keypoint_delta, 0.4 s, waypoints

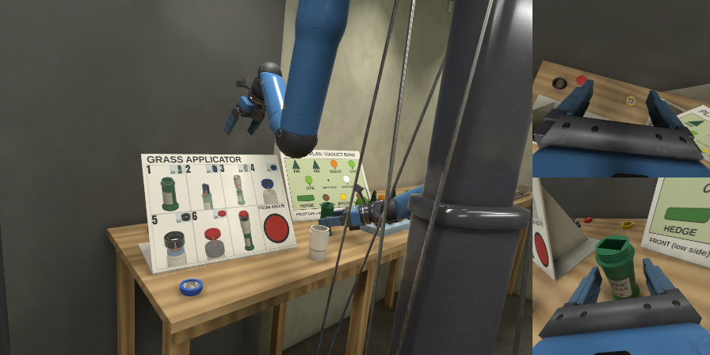R 227 321 1038, -89 31 33, 35 0 94, 74. L -90 38 1109, -41 81 43, 73 0 68, 94. Base. Camera 372, 1 18 98, 100 -7 0

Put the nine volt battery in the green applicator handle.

R500500500514500534487500464 L500500500 B500501500
